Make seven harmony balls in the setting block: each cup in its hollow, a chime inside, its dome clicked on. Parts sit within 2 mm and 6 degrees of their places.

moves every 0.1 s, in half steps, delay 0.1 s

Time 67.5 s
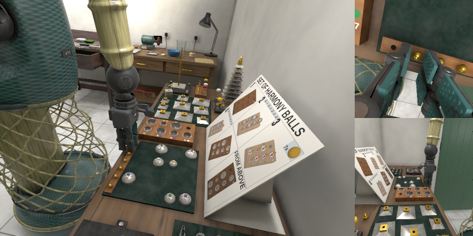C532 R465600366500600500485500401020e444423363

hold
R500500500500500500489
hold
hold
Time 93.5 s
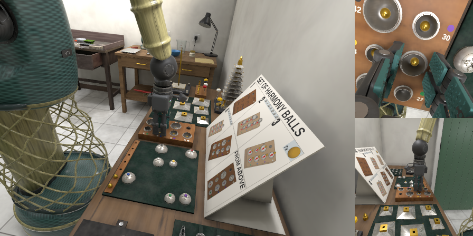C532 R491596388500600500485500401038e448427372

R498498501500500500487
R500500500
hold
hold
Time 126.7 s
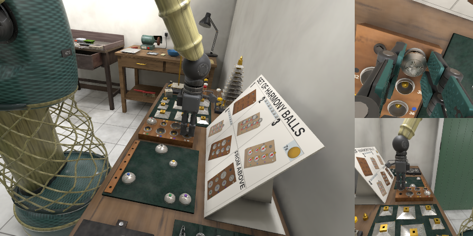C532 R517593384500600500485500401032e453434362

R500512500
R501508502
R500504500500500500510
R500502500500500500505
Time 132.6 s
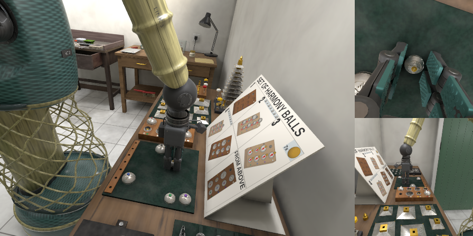C532 R504601351500600500485500401029e448437340

hold
hold
R501498502500500500494
hold
R498500501
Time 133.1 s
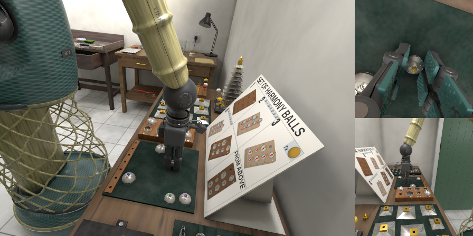C532 R504601351500600500485500401022e448437340

R498500501
R500498500
R499486503
R498472508e483480498
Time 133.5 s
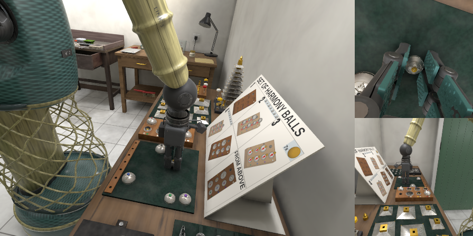C532 R504601351500600500485500401022e448437340

R494454526e476468511
R489444550e474456528
R482450574e481456547
R477462591e490462563
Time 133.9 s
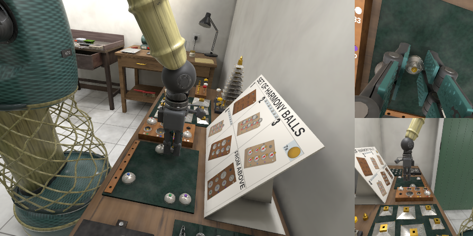C532 R503591359500600500484500401022e444430343

R478478600e496472571
R479488601e502480572
R476498601e506488572
R476502601e508492571
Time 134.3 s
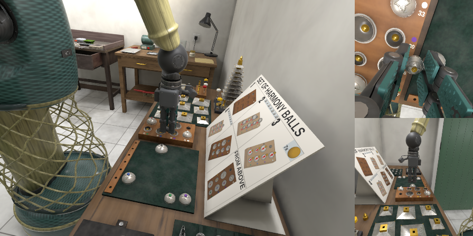C532 R498586380500600500484500401022e443423359

R481506589e508498567
R483508572e508502555
R487510551e508504535
R493508529e506504519
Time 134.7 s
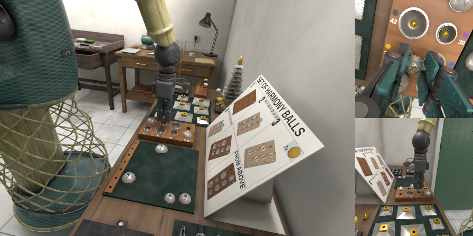C532 R493588398500600500484500401022e444422375

R496504514e504504507
Re501502502
R500500500
hold
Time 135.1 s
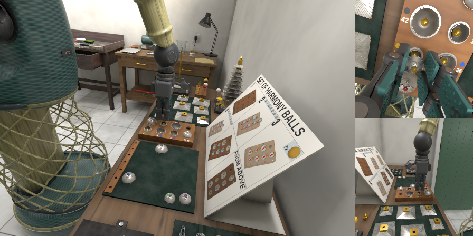C532 R493589401500600500485500401022e445423378

hold
hold
R500508500
R502518499
R502524499
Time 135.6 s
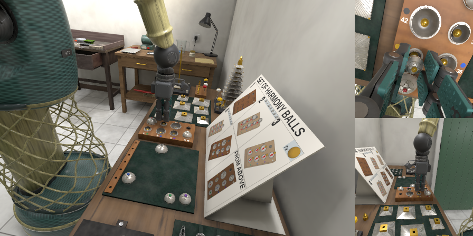C532 R493590401500600500485500401022e445423378

R500522500
R498516501
R498510501
R500508500
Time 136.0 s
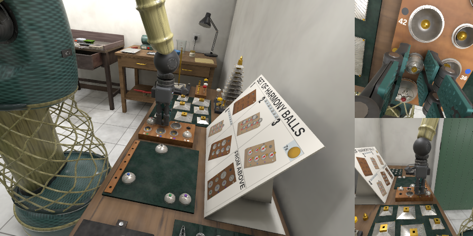C532 R493594401500600500485500401022e448426380

R500506500500498500510
R500502500500498500505
hold
hold
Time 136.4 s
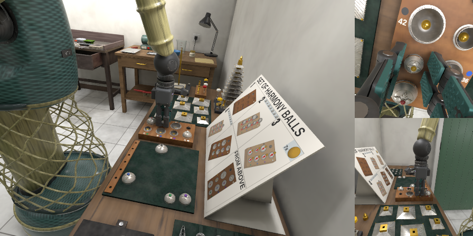C532 R493595401500600500485500401033e449427380

hold
hold
hold
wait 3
R500488500
